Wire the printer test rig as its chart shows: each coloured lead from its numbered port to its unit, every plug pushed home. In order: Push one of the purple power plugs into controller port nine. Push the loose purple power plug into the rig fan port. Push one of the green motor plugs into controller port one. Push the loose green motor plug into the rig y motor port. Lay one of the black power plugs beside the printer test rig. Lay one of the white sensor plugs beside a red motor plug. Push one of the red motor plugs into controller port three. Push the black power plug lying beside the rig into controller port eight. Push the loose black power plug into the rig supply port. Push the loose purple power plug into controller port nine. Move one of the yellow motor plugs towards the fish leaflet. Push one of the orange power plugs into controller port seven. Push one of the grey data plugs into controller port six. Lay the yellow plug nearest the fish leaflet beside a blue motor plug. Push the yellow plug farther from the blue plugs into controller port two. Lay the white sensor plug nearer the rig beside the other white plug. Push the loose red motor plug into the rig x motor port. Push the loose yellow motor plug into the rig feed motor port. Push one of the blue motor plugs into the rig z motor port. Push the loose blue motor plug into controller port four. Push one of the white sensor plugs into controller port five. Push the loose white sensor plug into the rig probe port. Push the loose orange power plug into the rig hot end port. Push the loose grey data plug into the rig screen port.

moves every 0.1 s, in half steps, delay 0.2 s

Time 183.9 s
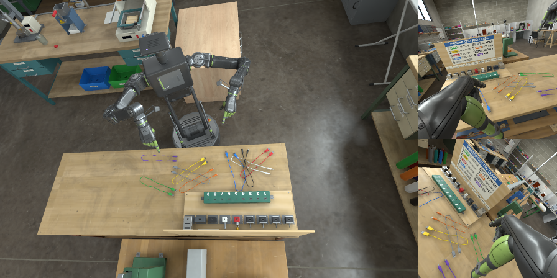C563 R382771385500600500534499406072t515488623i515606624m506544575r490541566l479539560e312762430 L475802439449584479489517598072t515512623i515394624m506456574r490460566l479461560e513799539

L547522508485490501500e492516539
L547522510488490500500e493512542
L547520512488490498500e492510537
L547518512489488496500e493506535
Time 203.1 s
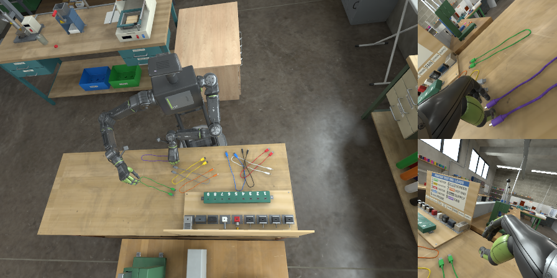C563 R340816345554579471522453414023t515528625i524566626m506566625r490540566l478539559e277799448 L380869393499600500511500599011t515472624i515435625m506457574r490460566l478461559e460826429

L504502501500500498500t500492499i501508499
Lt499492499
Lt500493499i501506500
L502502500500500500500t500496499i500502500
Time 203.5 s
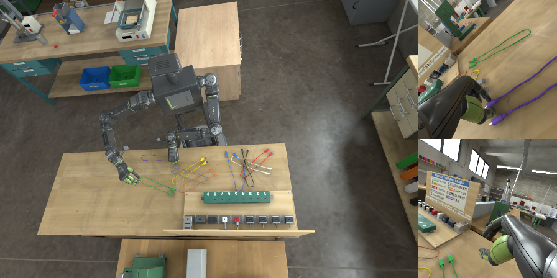C563 R340816345554579471522453414024t515527625i524566626m506566625r490540566l478539560e277799448 L380868394500600500511500599005t515469625i516441626m506457574r490460566l478461559e460826429

Lt501491497i501507497m500500499r500499498l501500499
Lt501486495i502512495m500500497r500500497l501500497
Lt502484494i503514494
L504498503m500500497r500500497
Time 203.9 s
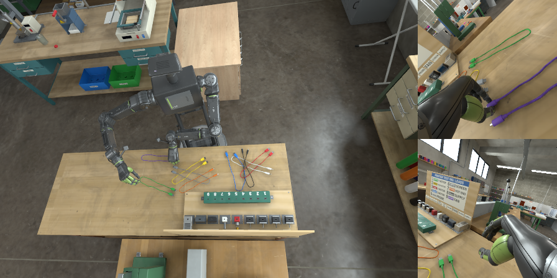C563 R340816345554579471522453414024t515527625i524566626m506566625r490540566l478539560e277799448 L380869393500600500511500599001t515466625i516444626m506457574r490460566l479461559e460826429

L504494503m500500497r500500497l500500498
L502486502t501486496m500500497r500500497l500500498
L502476502
L499468504t502486496m500500497r500500497l500499498
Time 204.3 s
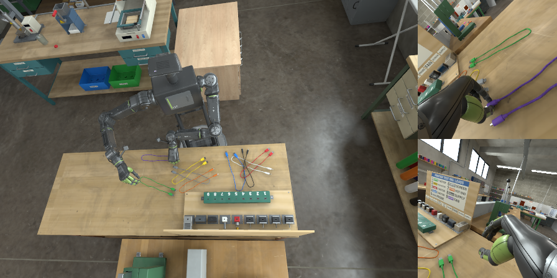C563 R340816345554579471522453414024t515527625i524566626m506566625r490540566l478539560e277799448 L380868393500600500511500599000t515465624i518444625m506456570r491460561l479460556e460826429

L501462504
L502466502
Lt503486495m500500497r499499498l500499498
L500494502
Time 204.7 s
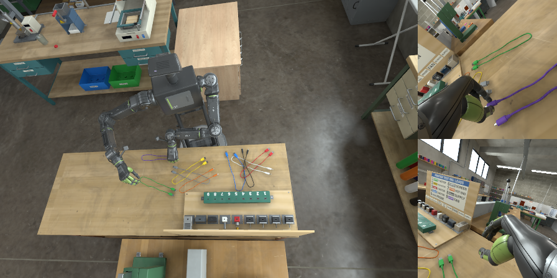C563 R340816345554579471522453414024t515527625i524566626m506566625r490540566l478539560e277799448 L380862393500600500511500599000t515465624i518444625m506456566r491460558l479460553e459824428

hold
Lt503486495m500499498r500498499l500499499
hold
R512502509497500504500 L504486501501500504500e506488493
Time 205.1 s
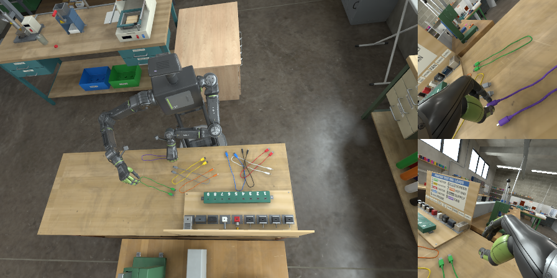C563 R340816345554579471522453414024t515527625i524566626m506566625r490540566l478539560e277799448 L380861393500600500511500599000t515465624i518444625m506456564r490459557l478459552e459824427

R528508520494498511500 L507466497501498513500e520474484
R550518535488496518500 L513460486503496523500e539468481
R570528547483494523500e504524509 L523474468506494530500e555472489
R582534556480494527500e518566510 L532486456507494534500e561490502
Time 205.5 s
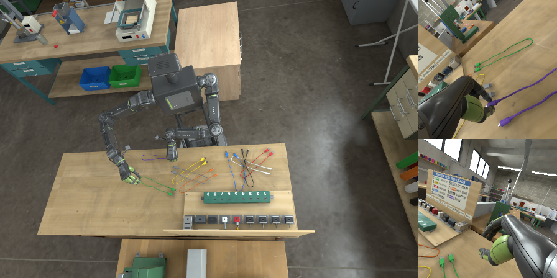C563 R343818347550581468525452416024t515527625i524566626m506566625r490540566l478539560e277798449 L380856393494600501510499599000t515465624i518444625m506455562r490458556l478458551e464820425

R588534559476494528500e534596511 L535492448507492536500e560508517
R587538561474496527500 L534496446506492538500
R587538561472496527500 L534496446504492538500t504486496r500499500
R587540561472496525500 L536498446504492538500
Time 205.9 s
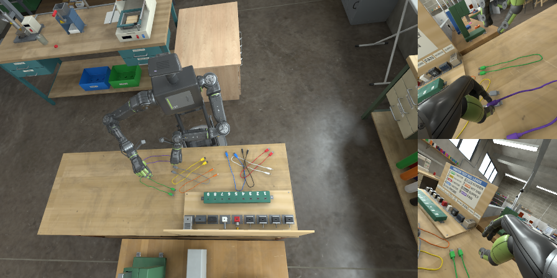C563 R360826358536583457538445425024t515527625i524566626m506566625r490540566l478539560e284817452 L385854383469595505505496600000t515465624i518444625m506455562r490458556l478458551e477820428

R588540559471498523500 L534498446504492538500
R580542547469498522500 L533498448503492535500
R563544521467500520500 L530496453502492529500
R545544499470500514500 L521496466502494521500
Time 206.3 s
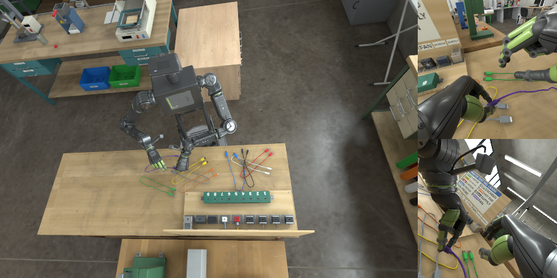C563 R376834369524579443548440437024t515527625i524566626m506566625r490540566l478539560e296835456 L390853372447584507501493600000t517465625i518444625m506455562r490457556l478458551e483823432

R529538488484498509500 L512498482500496510500
R515526487
R506512493
R502502500
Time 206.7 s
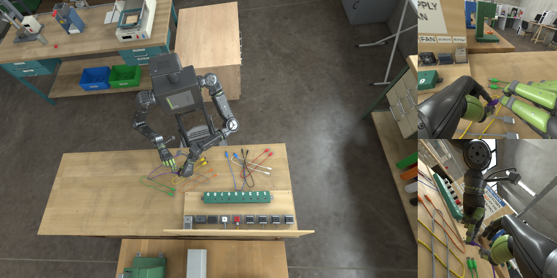C563 R387843369516569429556435449024t515527625i524566626m506566625r490540566l478539560e311847464 L395853364434575505498492600000t517465625i518444625m506455562r490457556l478458551e486825435

hold
hold
hold
R504502493505494497500
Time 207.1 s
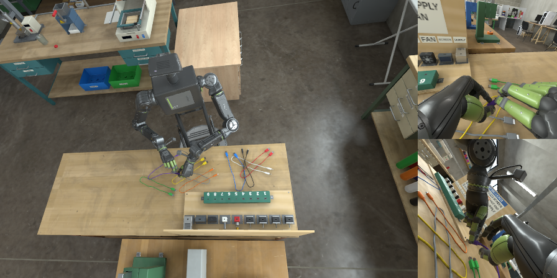C563 R387845368516569429556435449024t515527625i524566626m506566625r490540566l478539560e311847464 L395853364434575505498492600000t517465625i518444625m506455562r490457556l478458551e486825435

R507508485509490496500
R508512483511488496500
R509514486511488496500
R508512491507492497500
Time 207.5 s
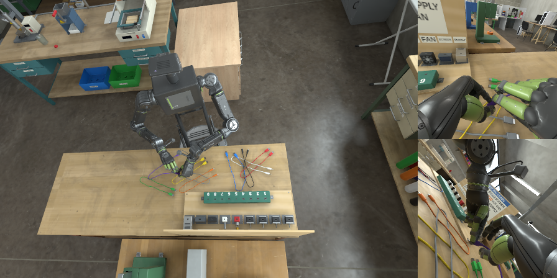C563 R389846366521571433557436449024t515527625i524566626m506566625r490540566l478539560e309845460 L395853364434575505498492600000t517465625i518444625m506455562r490457556l478458551e486825435

R507508495
R506504499
hold
hold
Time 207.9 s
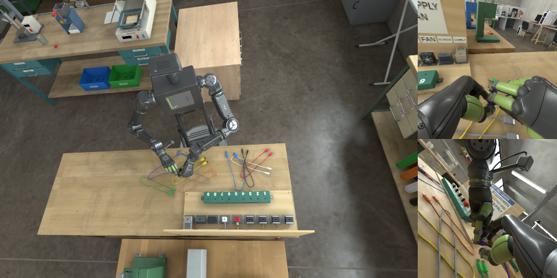C563 R390849364525574437559437449024t515527625i524566626m506566625r490540566l478539560e306843454 L395853364434575505498492600000t517465625i518444625m506455562r490457556l478458551e486825435

hold
R500498502t500506500i500493500m500495500
hold
R500498502t500506500i500493499m500495500
Rt500505500i500493499m500495500
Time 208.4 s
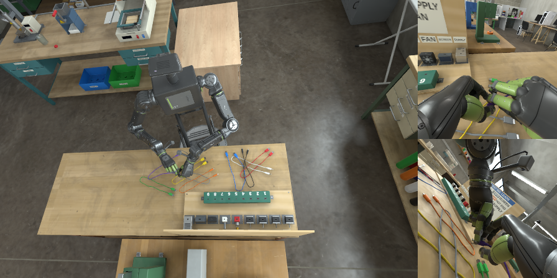C563 R390849364525574437559437449018t515530625i524563626m506564626r490540566l478539560e306843454 L395853364434575505498492600000t517465625i518444625m506455562r490457556l478458551e486825435

Rt500505500i500494500m500495500
Rt500501500i500495500m500494500
Ri500500499m500494500
Rt500500499m500494499
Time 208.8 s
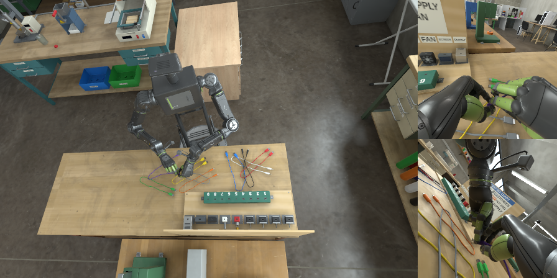C563 R390849364525574437558437449007t515535625i524556626m506557626r490540566l478539560e306843454 L395853364434575505498492600000t517465625i518444625m506455562r490457556l478458551e486825435

Rt500506498i499496499m500499499
Rt501511497i499493499m500499498r500500498l501500498
Rt501511497m500498498r500500497
Rl501501497
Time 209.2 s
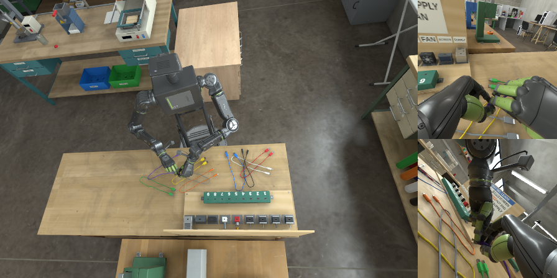C563 R390849364525574437559437449004t515535624i524555626m506554625r490540566l478539559e306843454 L395853364434575505498492600000t517465625i518444625m506455562r490457556l478458551e486825435

Rt501508498m500498499r500500497
Rr500500497l500500498 Lt502489496i501510496
Rr500500497l500500498 Lt501496499i500504499
Rm499497499l500500498 Lt500501500i500499500
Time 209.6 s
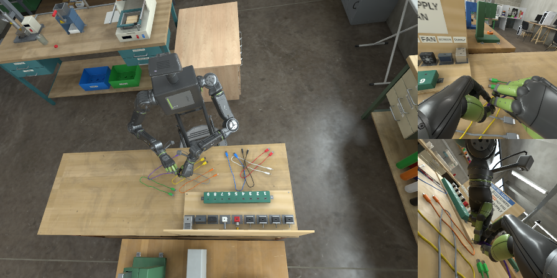C563 R390849364525574437558437449003t514536624i525554626m507554625r490540562l479540556e306843454 L395853364434575505498492600000t517465625i518444625m506455562r490457556l478458551e486825435

Rr500501498l500501498 Lt500503500i500497500e503494496
Lt500505500i500496500
Rt502508498 Lt500508500i499491500m500501505r500502503l501502502
Lt499505500i498493500m500501506r500503504l500501503
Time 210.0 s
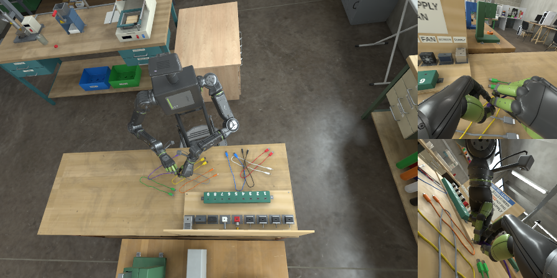C563 R390849364525574437559437449003t514536624i525554626m506554625r490541559l479541554e306843454 L395853364434575505498492600005t517468625i517441626m506455562r490457556l478458551e486824434

Rt502509497i498494498r499501500 Lm500500506r500502507l500501504
Rt502510497m500497498r499501499l500500499 Lt499500500m500500503l500501503
Lm500500502r500500504l501503504
Rt502511497i498493498m500496498r500501498l500501498 Lm500500502l501502503
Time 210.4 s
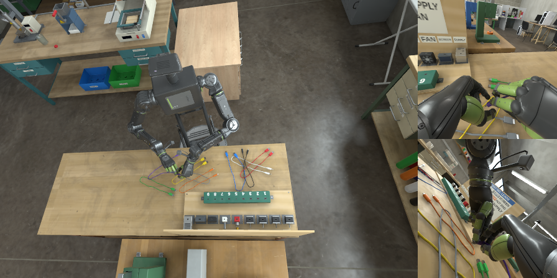C563 R390849364525574437559437449002t514537624i524554626m506554625r490541559l479541553e306843454 L395853364434575505498492600013t516473625i516433626m506456569r490460562l478459555e486824434

Lm500500502r500500502
Lm500500502l500500501
L506492501m500500502l500500501
L512484500m500500502
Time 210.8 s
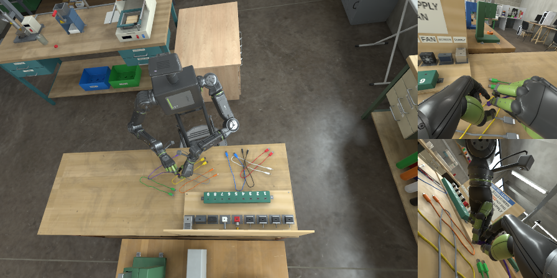C563 R390849364525574437558437449001t514537624i524554626m506553625r490542557l478542551e306843454 L395853364434575505498492600013t516473625i516433626m506456571r490460565l479462558e486824434

L526472501m500500502l500499501
R504496501502500502500 L540462502m500500502
R522488494501502506500 L563454509495498497500
R541478488501502513500 L585454516489496496500
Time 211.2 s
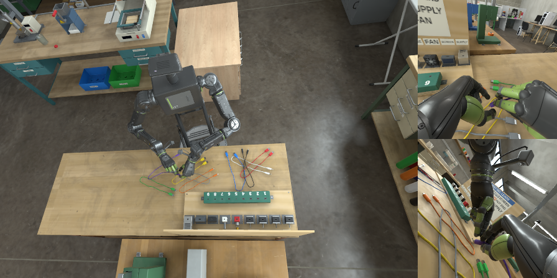C563 R390849364525574438559437449001t514537624i524554626m506553625r490542557l478542551e306843454 L400848364434575505498492600013t516473625i516433626m507457573r490460566l478461559e490822435

R565468481502504521500 L598460520487496495500e579478541
R581460474501504525500t502512496i498492497m500495498r500501499 L601470525487496493500
R588456471501504527500t502513496 L601472527487496493500
R588456471500504529500t502514495i498491496 L600474529487496493500
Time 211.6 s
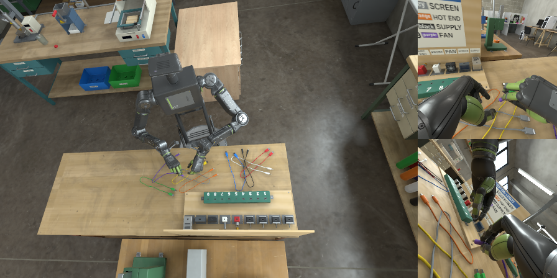C563 R402844359513577438565446447001t514537624i524554626m506553625r490543557l478542551e320847440 L419840367437578495494501600013t516473625i516433626m507457574r490460566l478461559e506818443

R589456474498504528500t502516494m499494497 L598474529487496493500
R587456473499502526500t502516495 L598476529487494493500
R587458473499500526500e597452418 L599476527487494493500e559462571
R584460468499500526500e585434417 L599476527489494494500
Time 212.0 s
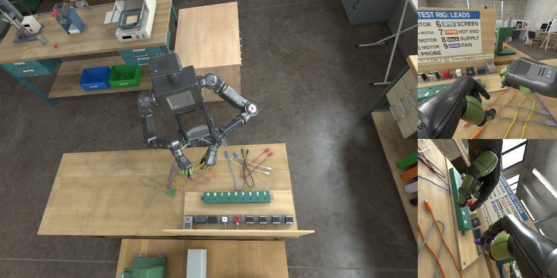C563 R418836354497578437573459445000t514538624i524551625m506553625r490543556l478542551e338846426 L439835371441580487491510599013t516473625i516433626m507457574r490460566l478461559e517814454

R573470452497500526500e579434433 L597474526489494494500
R562484437497500526500e574440450 L595474526489494494500
R548498424497498526500 L595476526488494491500
R536510416497496526500 L597474526488494491500
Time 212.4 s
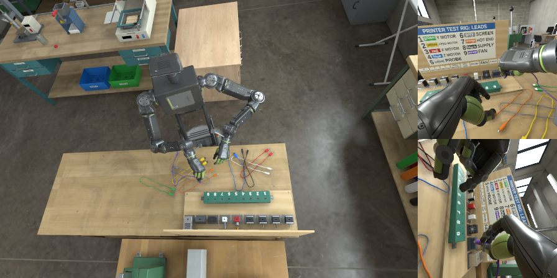C563 R437829343479574436580476445000t515539624i524550625m506554625r490543556l478542551e362831407 L463830377447581475487521597013t516473625i516433626m507457574r490460566l478461559e531804474

R528530416495496525500 L596474528489494492500
R521548427495496525500 L597476526489494494500
R513562456495494523500e529470490 L597476526487494493500
R506564483496494522500e510476490 L595474526488494491500
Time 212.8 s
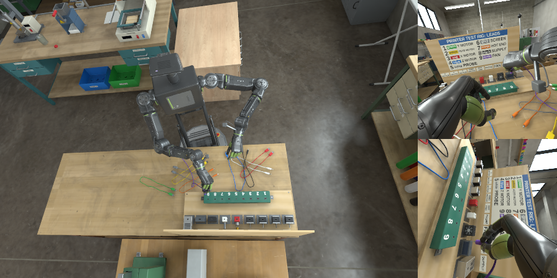C563 R444834325465566434584491447000t515539624i524550625m506554625r490543556l478542551e373820402 L485825382453581466484530594013t516473625i516433626m507457574r490460566l478461559e536793491

R498554498497496514500e500486492 L595474526488492491500
R496536501e500498498 L595474526489492492500
R496518501e500502502 L591476525489494492500
L585478524489494494500
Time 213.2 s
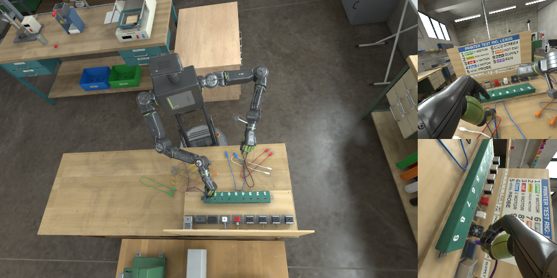C563 R445844322459560431586500449000t515539624i524550625m506554625r490543556l478542551e375817401 L504821386459580457481538590013t516473625i516433626m507457574r490460566l478461559e537785501

L573482521491494494500
L558484516493496494500
L535488509495498497500
hold
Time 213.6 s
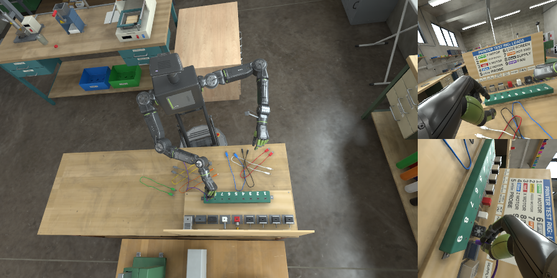C563 R445846322460561431586500449000t515539624i524550625m506554625r490543556l478542551e374817401 L522817391465579450479546586013t516473625i516433626m507457574r490460566l478461559e536778510

L498496502
hold
hold
hold
R496498501
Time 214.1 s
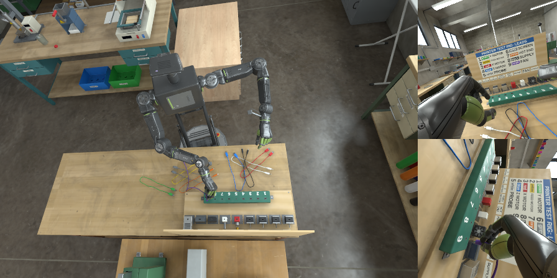C563 R445846322460561432586500449000t515539624i524550625m506554625r490543556l478542551e374817401 L526816391466578448479547586013t515473625i516433626m507457574r490460566l478461559e535777511

R494498501 L494496501
hold
L494498501
hold
hold
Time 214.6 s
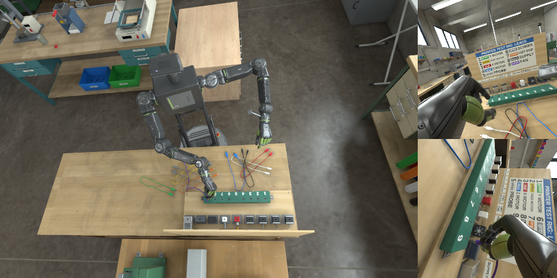C563 R444846322460561431586500449000t515539624i524550625m506554625r490543556l478542551e374817401 L525816391466578448479547586013t515473625i516433626m507457574r490460566l478461559e535777511

R496486501505500497500
R496474501513500495500
R496466501520500492500
R498466500524500491500
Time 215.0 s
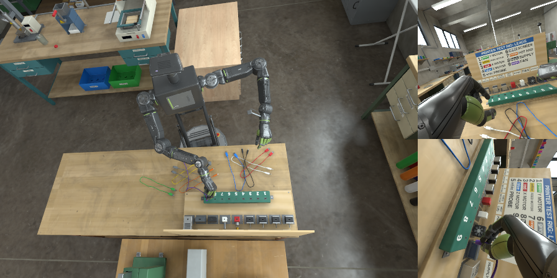C563 R444844322461565434586500449000t515539624i524550625m506554625r490543556l478542551e373816400 L525816391466578448479547586013t515473625i516433626m507457574r490460566l478461559e535777511

R498474500529500490500
R498486500529500490500 L498496502
R496502499527502489500e510474492
R496514499525502489500e506474491
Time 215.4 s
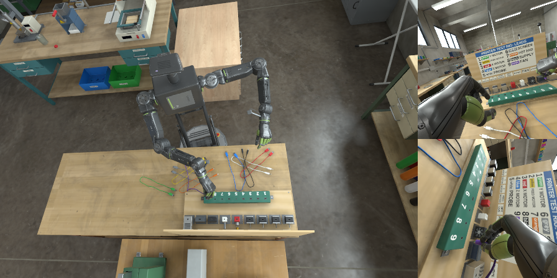C563 R444840322466577447586504450000t515539624i524550625m506554625r490543556l478542551e374812398 L525816391466578448479547586013t515473625i516433626m507457574r490460566l478461559e535777511

R496522499516502493500e505482495
R496522501507500497500e502492498
R497512504
hold
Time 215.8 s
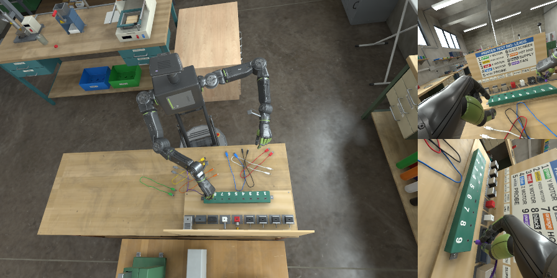C563 R444844322470586459586506449000t515539624i524550625m506554625r490543556l478542551e375807396 L525816391466578448479547586013t516473625i516433626m507457574r490460566l478461559e535776511

hold
R498510502502500498500
R496518499504500499500
R498512502e504494499
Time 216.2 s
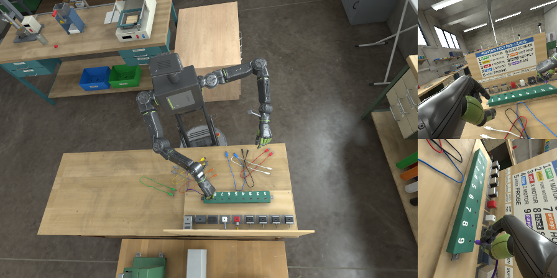C563 R444845322470586459586506450000t515539624i524550625m506554625r490543556l478542551e375807396 L525816391466578448479547586013t516473625i516433626m507457574r490460566l478461559e535776511

R498502502
hold
hold
hold
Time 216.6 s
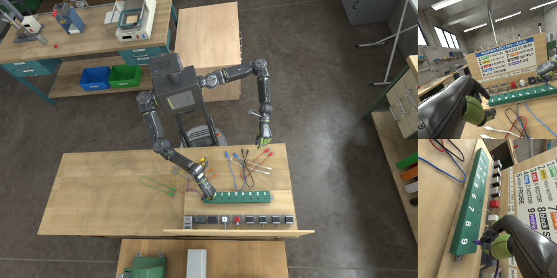C563 R444848322470587461586507450000t515539624i524550625m506554625r490543556l478542551e375807396 L525816391466578448479547586013t516473625i516433626m507457574r490460566l478461559e535776511

R498498502
R497502504498500500500
R497506504
R495508503498500500500
R495508503
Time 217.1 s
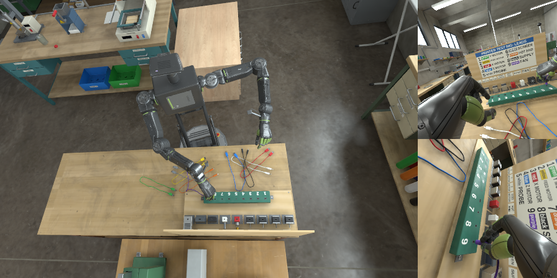C563 R444849322470587460586506450000t515539624i524550625m506554625r490543556l478542551e375807396 L525816391466578448479547586013t516473625i516433626m507457574r490460566l478461559e535776511

R495510505
hold
hold
R494506501
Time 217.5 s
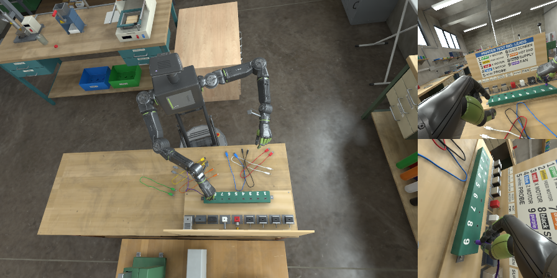C563 R444850323471587460586506450000t515539624i524550625m506554625r490543556l478542551e374808396 L525816391466578448479547586013t515473625i516433626m507457574r490460566l478461559e535776511

hold
Rt502517493i498493497m500492496
R494512501t503522490i497490496m500489494
R492518500t503523490i497489496
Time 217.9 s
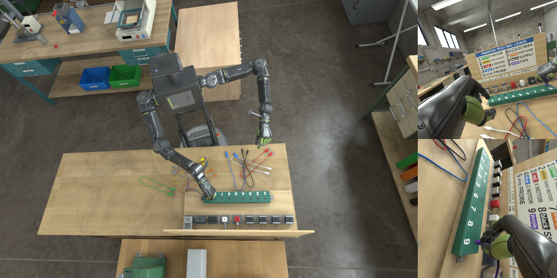C563 R444850323471587459586506450000t515539624i524550625m506554625r490543556l478542551e374808397 L525816391466578448479547586013t516473625i516433626m507457574r490460566l478461559e535777511

R491524502m499488494
R489528502
R489534502
R487536501
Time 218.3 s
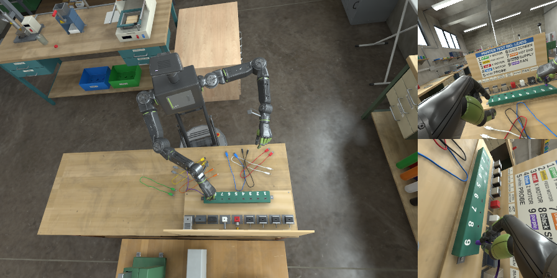C563 R445851323472586459587505450000t514541623i524548625m506555625r490543556l478542551e375809397 L525816392466578448479547586013t516473625i516433626m507457574r490460566l478461559e535777511

R488532500 L496498497
R490528500
R492516498
R494506499
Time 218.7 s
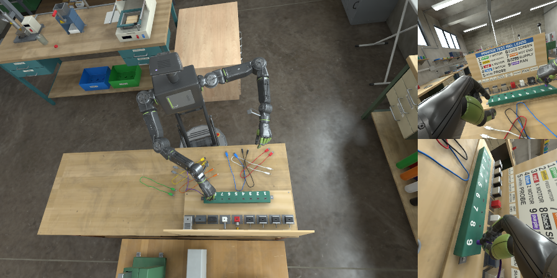C563 R444852323472586458587504450000t513542623i523547624m505555626r490543556l478542551e375810397 L525816392466578448479547586013t516473625i516433626m507457574r490460566l478461559e535777511

R495498497
R496494497
hold
hold
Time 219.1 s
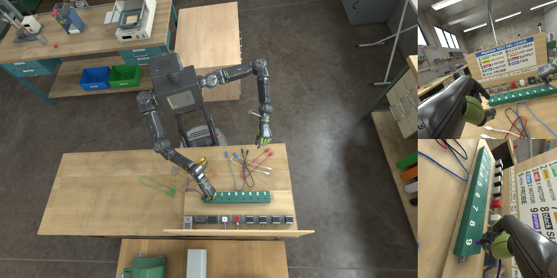C563 R444852322471587460586506450000t513542623i524547624m505555626r490543556l478542551e375809397 L526816391466578448479547586013t515473625i516433626m507457574r490460566l478461559e535777511

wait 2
Rt504518492i498495497m500488494
Rt503506497i499503500m500497497r500499502l501499503
Rt502491501i500513501m501506499r500499505l501497505
Rt501486501i501516501m501509499r500498505l500498504
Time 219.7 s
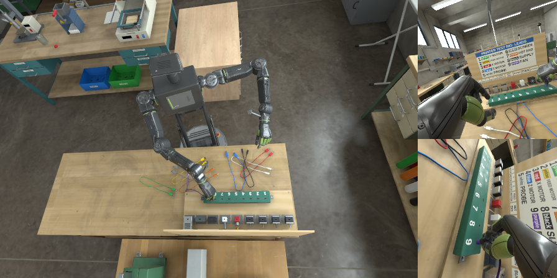C563 R444852322471587460586506450000t514542623i524547624m505556626r490543556l478542551e375809397 L525816391466578448479547586013t515473625i516433626m507457574r490460566l478461559e535776511

R496496499t500485502i502517501m501509500
Rt500491501i500509501m500505501r500500502l500500502
Rt500498500i499503500m500501500r500500502
Ri499500500r500500502
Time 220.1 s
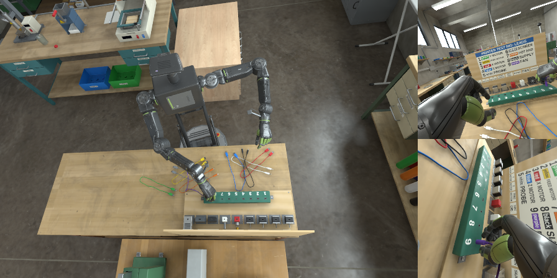C563 R444852322470587460586506450021t515529624i525565625m506565625r490541562l478539556e375809397 L525816391466578448479547586013t516473625i516433626m507457574r490460566l478461559e535776511

Rr500500502l500500502
Rr500500502
R498498502493500503500
R499496504482500507500r500499501l501500501
R499496506476500509500r500499501
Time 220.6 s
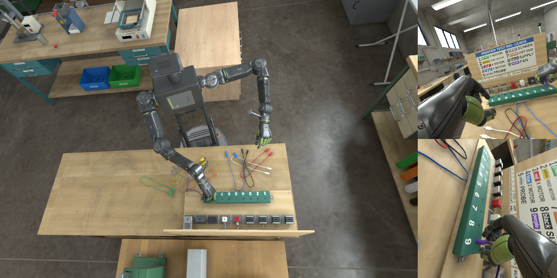C563 R444851322470586458586506450022t515528624i524566625m506565625r490541565l478539559e375809397 L525816391466578448479547586013t515473625i516433626m507457574r490460566l478461559e535776511

R499498506474500509500
R499498506472500508500
R501498506471500510500
R499498506473500511500
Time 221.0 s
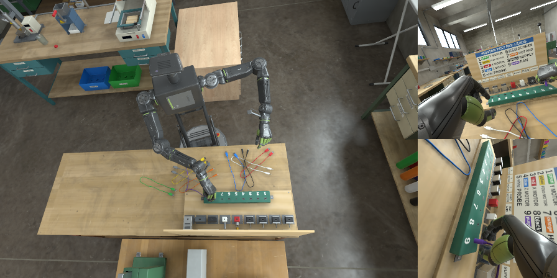C563 R444851322464574443586502449022t515528624i524566625m506565625r490540566l479539559e373813398 L525816391466578448479547586013t515473625i516433626m507457574r490460566l478461559e535776511

R499498506473498511500
R499496504478498508500
hold
hold
